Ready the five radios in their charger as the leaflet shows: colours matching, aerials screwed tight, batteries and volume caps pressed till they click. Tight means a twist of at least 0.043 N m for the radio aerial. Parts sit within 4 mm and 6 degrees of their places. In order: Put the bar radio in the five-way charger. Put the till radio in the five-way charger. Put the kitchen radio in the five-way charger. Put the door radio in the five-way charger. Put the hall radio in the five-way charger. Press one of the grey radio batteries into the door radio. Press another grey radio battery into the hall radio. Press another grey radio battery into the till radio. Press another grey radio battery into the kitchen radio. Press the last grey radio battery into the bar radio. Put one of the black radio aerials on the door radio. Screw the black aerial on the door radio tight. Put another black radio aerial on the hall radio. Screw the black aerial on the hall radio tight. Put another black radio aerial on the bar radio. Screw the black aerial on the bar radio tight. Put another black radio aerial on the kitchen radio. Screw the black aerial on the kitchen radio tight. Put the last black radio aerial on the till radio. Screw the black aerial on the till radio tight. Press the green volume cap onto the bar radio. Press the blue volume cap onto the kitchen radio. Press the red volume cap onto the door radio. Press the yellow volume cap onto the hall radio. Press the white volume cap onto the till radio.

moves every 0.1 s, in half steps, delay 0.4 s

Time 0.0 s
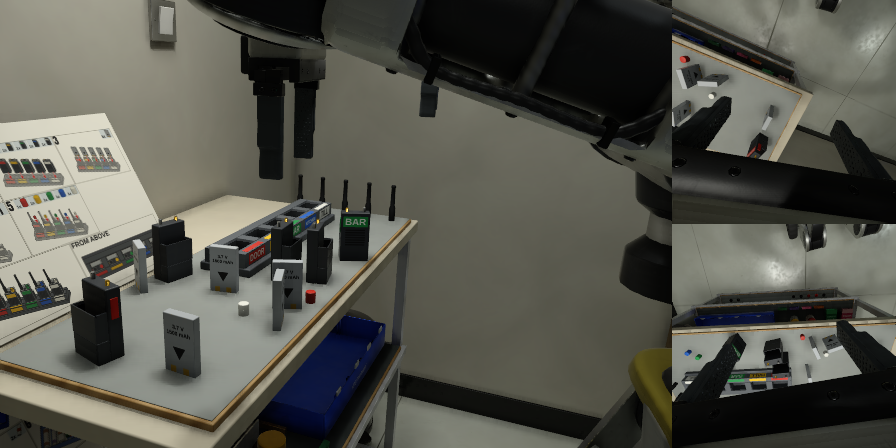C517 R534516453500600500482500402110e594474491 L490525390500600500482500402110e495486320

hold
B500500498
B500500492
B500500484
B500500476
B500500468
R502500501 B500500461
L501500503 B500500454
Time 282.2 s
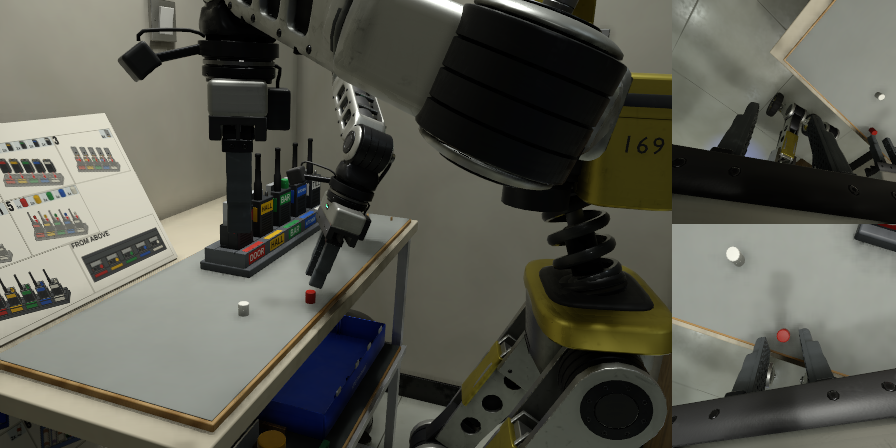C517 R495582455466594495483499599034e509499522 L480537379500600500486500599054e525502326

R500514500
hold
R500502500
R500500500500500500466
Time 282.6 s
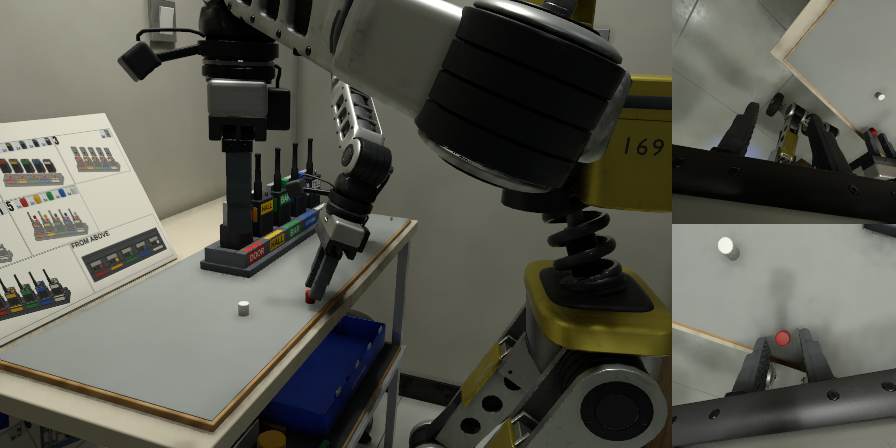C517 R495588454466594494483500599034e509503521 L480537379500600500486500599054e525503326

R500500500
hold
hold
hold
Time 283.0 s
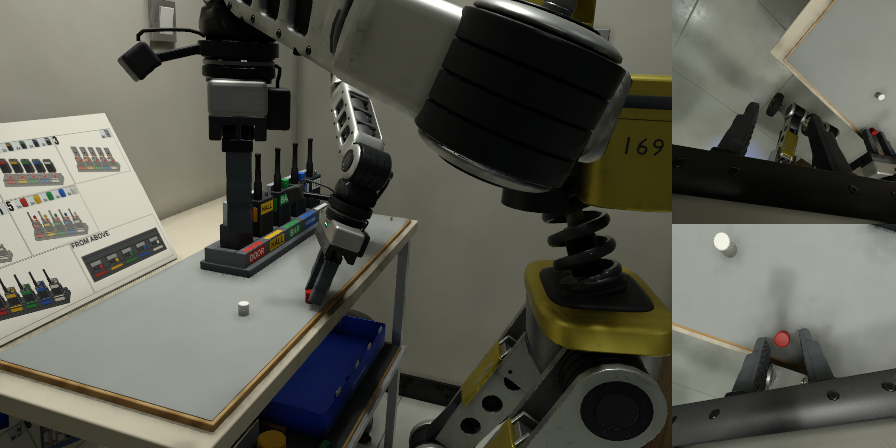C517 R495589454466594494483500599034e509503521 L480537379500600500486500599054e525503326

hold
R491478514500504500500
R480452531500510500500
R469436550500518500500e521450548
R459430566500522500500e530446558
R454424573500524500500e536448558
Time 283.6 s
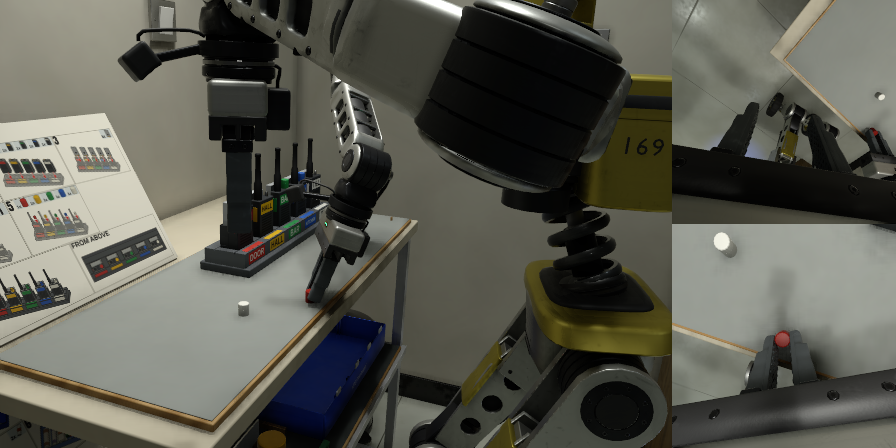C517 R495589455466594494483500599015e509503521 L480537379500600500486500599054e525503326

R453422574500524500500
R453422574502524501500
R454424573503524499500
R457432565500522500500
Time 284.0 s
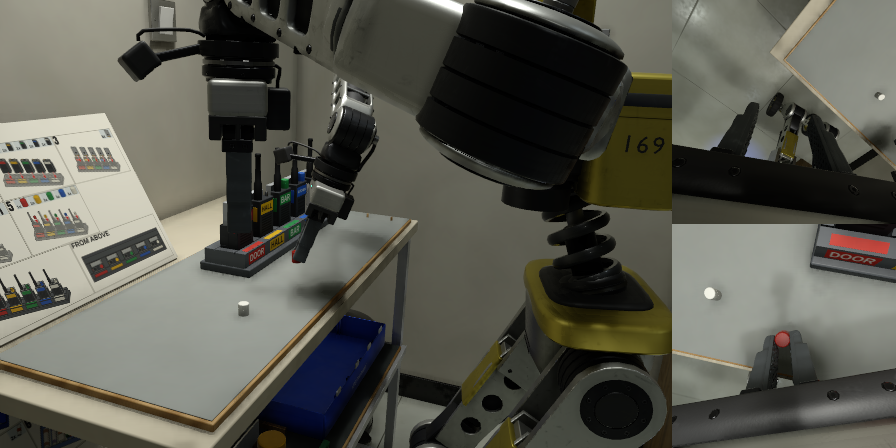C517 R487575466466594498497500600015e513494531 L480537379500600500486500599054e525502326

R457446559500520500500
R455472547500514500500
R452498533
R452516525502502501500
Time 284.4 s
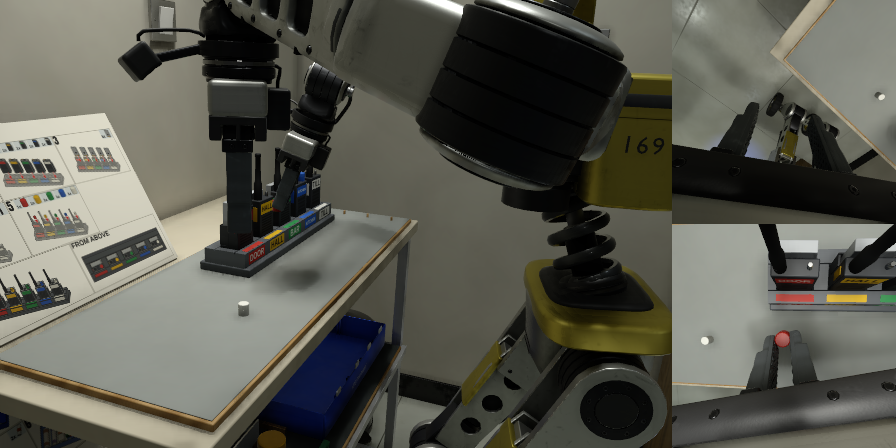C517 R478558482466594505515500599015e522485542 L480537379500600500486500599054e525503326

R457520518e488512491
R473514509e492506493
Re497502497
hold
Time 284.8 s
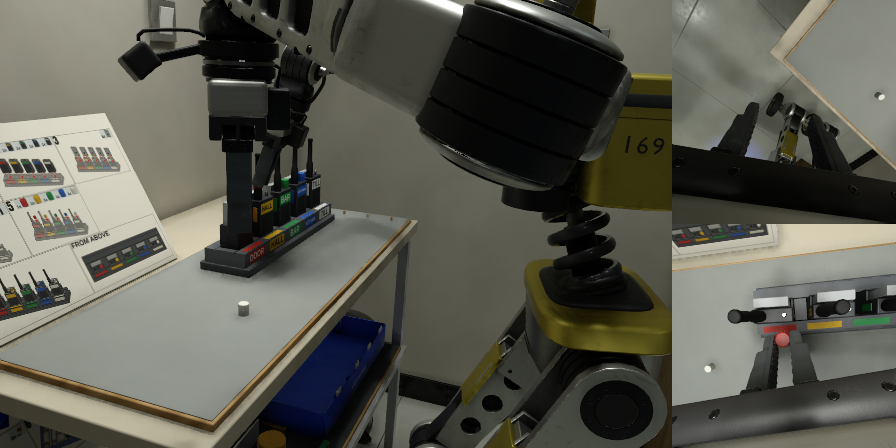C517 R468553491467594507523500597015e525485546 L480537379500600500486500599054e525503326

hold
R501504498
R501510498
R501516498
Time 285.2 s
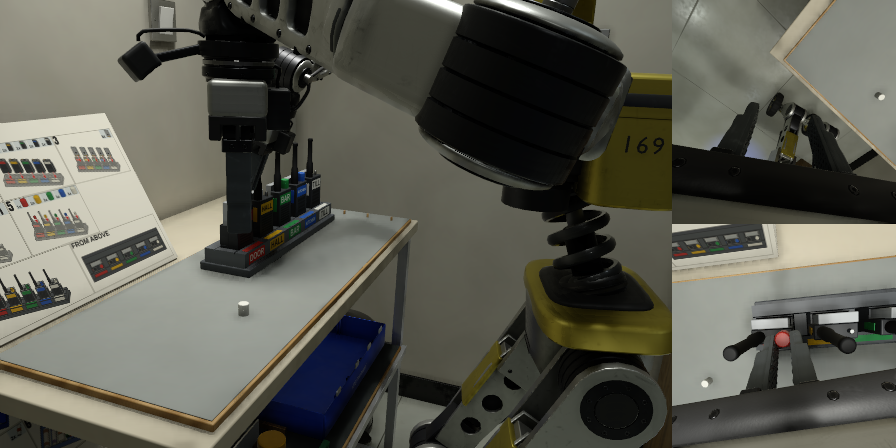C517 R463556493467594508523500597015e523486545 L480537379500600500486500599054e525502326

R500518500
R500516500
R500514500
R500514500
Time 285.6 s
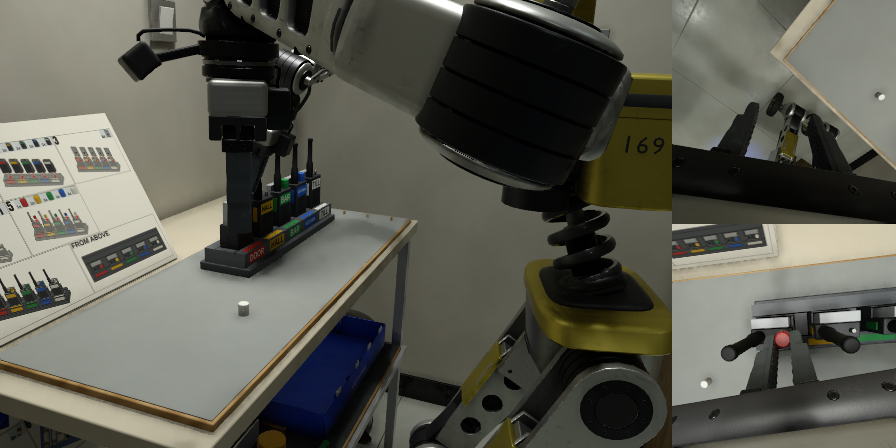C517 R464557493467594508523500597015e523487545 L480537379500600500486500599054e525502326

R500514500
R500514500
R500520500498502499500
R500520500
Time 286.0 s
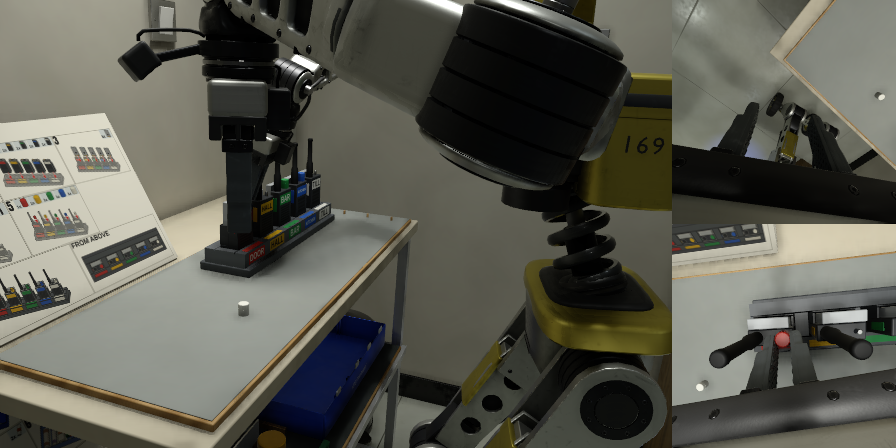C517 R464561493467594508523500597015e523488544 L480537379500600500486500599054e525502326

hold
R500510500
R500502500
hold
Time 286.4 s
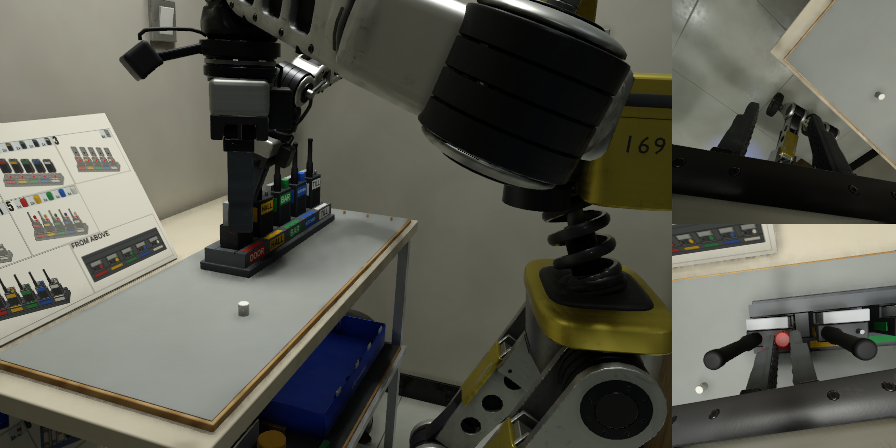C517 R464561493465593508524500597015e522489545 L480537379500600500486500599054e525502326

hold
hold
hold
R500502500500500500510
R500502500500500500506
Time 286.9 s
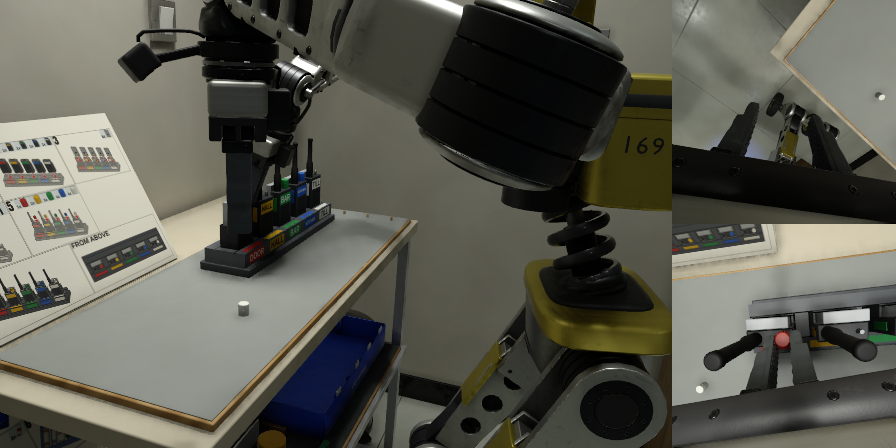C517 R463561493466594508524500597015e522489545 L480537379500600500486500599054e525503326

hold
hold
R500498500
hold
hold
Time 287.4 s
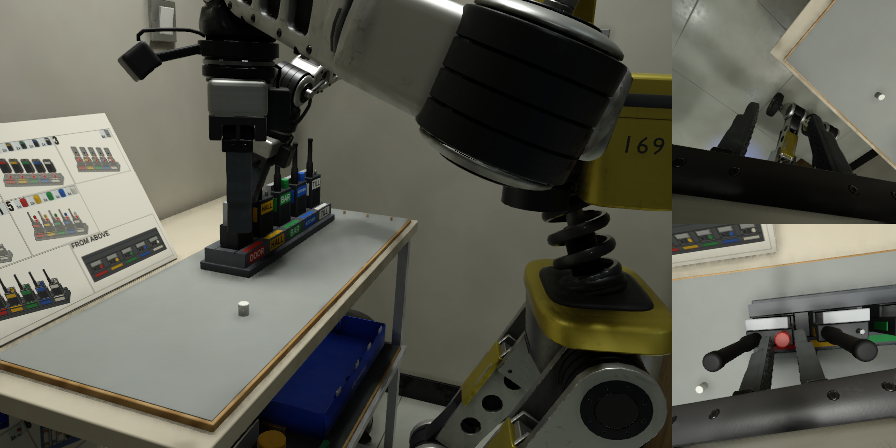C517 R464562493466594508524500597021e522489545 L480537379500600500486500599054e525502326

hold
R517480495500500500513
R534458493
R542448496500496500500e526464516
R538450508500494500500
R527454531501486498500
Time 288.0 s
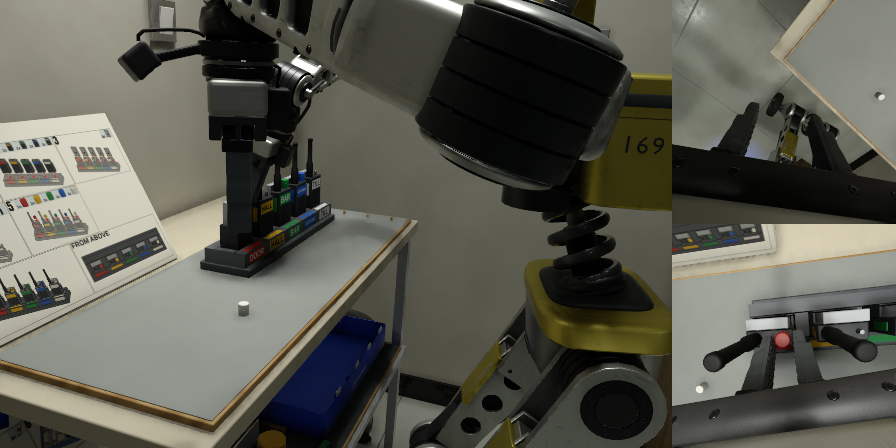C517 R465560493466594508524500597023e523488545 L480537379500600500486500599054e525502326

R516454555501478498500
R510452576500470500500
R509450591500464500500
R509458597500462500500
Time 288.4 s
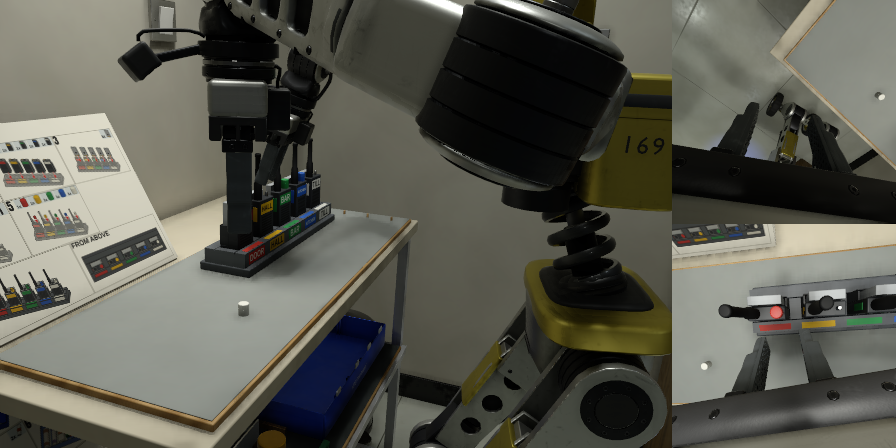C517 R472550493466594507520500598034e528483548 L480537379500600500486500599054e525503326

R510470600501462498500
R511484604501460498500
R510494606502456501500e570530536
R511500609502456501500e559526526
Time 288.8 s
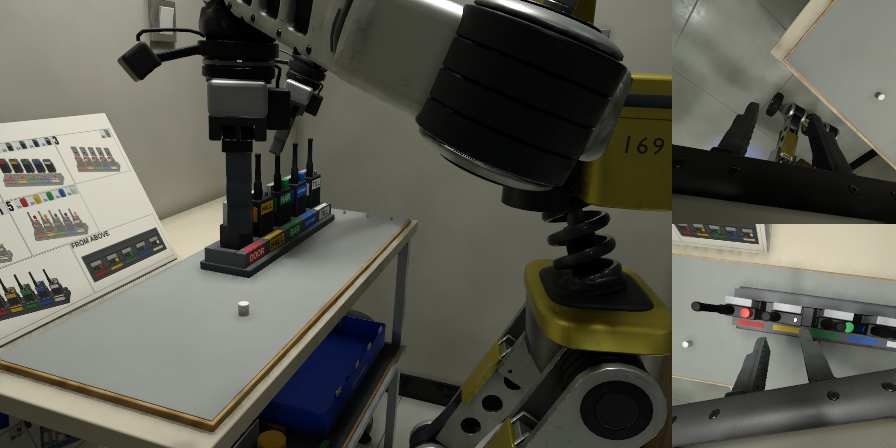C517 R475540511465594499497500600034e542484561 L480537379500600500486500599054e525503326

R513502609500456500500e544526518
R513502609500456500500e536522513
R513502609502458501500
R511502602502460501500
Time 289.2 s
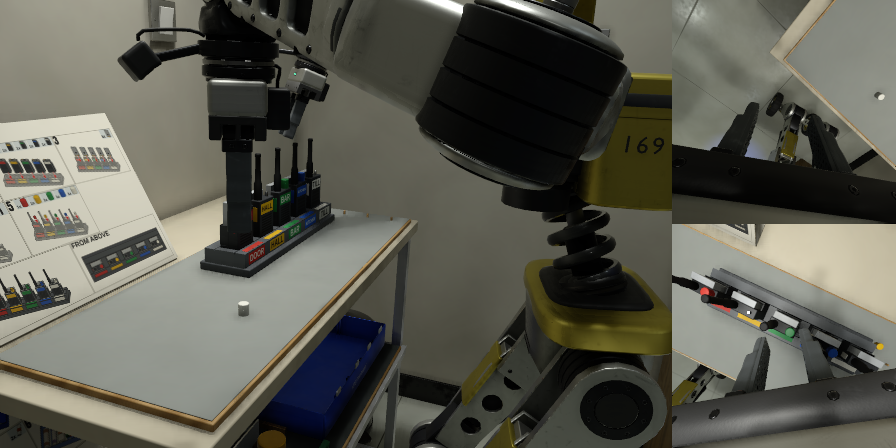C517 R477537533467594488467500594034e558490570 L480537379500600500486500599054e525502326

R511508591502462501500
R509526574502468501500
R506548560503476499500
R505572551501480498500
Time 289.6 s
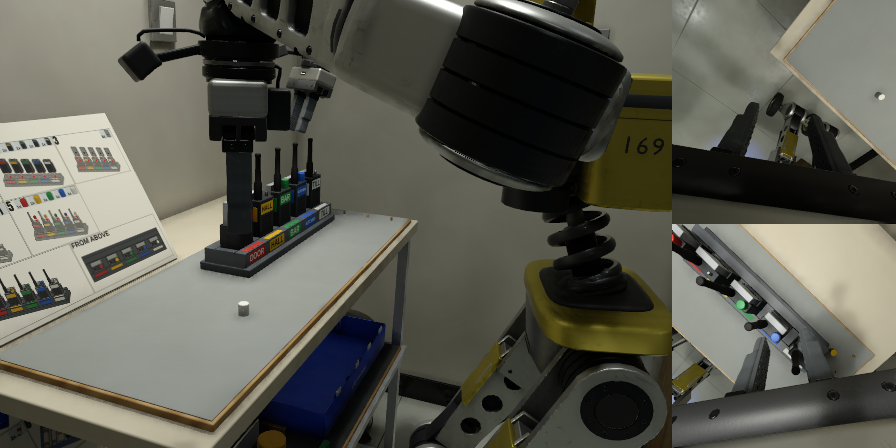C517 R480537556473594479440500580034e566495573 L480537379500600500486500599054e525503326

R505590549500482500500
R507602545502482501500
R504604540502484501500
R503602533500488500500e472528494
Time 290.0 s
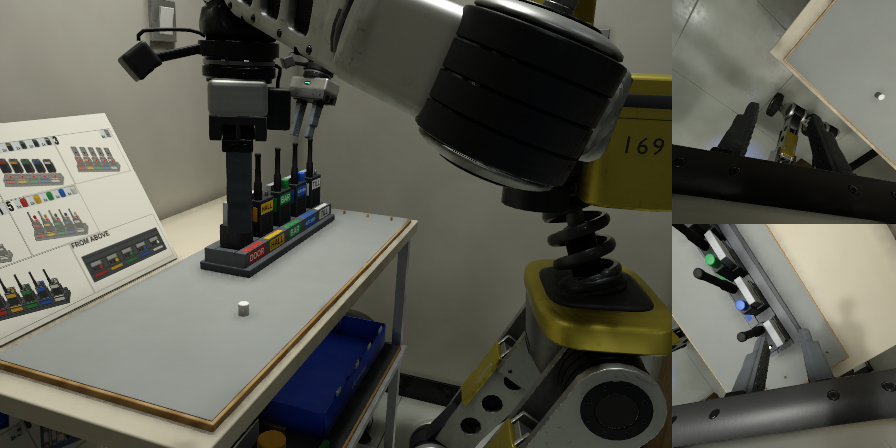C517 R482544572478594474424500565034e565498574 L480537379500600500486500599054e525503326

R502596529500490500500e473526492
R501580520502492501500e476524491
R502558511
R500530504
